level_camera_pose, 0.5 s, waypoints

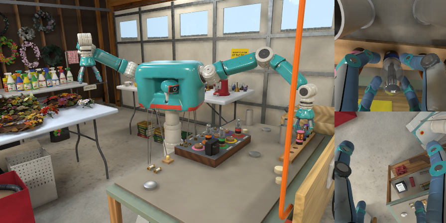R -436 182 1361, 0 100 0, 93 0 -38, 126, tips 0 -73 123, 72 0 123, 0 72 123, -72 0 123. L 689 470 1204, 1 100 0, -14 1 99, 43, tips 0 28 123, 29 0 123, 0 -28 123, -27 0 123. Base. Camera 546, -1 27 96, 100 4 0
R391546590500600500593500462126t500500500i500500500m500500500r500500500 L672617551501600500486501599043t500500500i500500500m500500500r500500500 B500500500

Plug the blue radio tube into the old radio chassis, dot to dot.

L672624551501600499486501599028t500492501i492500501m500508501r509500500
